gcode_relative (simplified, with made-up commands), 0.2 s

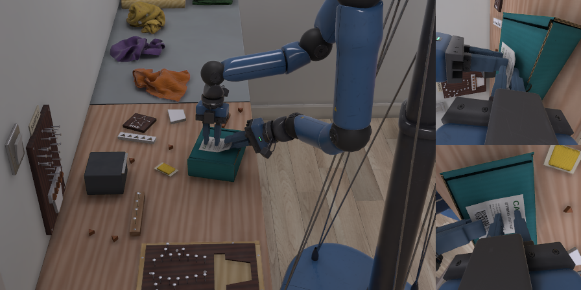R 485 57 79, -1 14 -99, 100 10 0, 24. L 426 52 81, 91 9 -40, -40 -4 -92, 11. Base. Camera -52 1534 1173, 27 -77 -58, -95 -32 -1

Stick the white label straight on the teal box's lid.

T1 G91 G1 X-0.3 Y-0.3 Z-0.4 A0.1 B-0.6 C0.0 S23.7
T2 G91 G1 X-5.5 Y-1.0 Z2.7 A0.0 B0.0 C0.0 S12.0
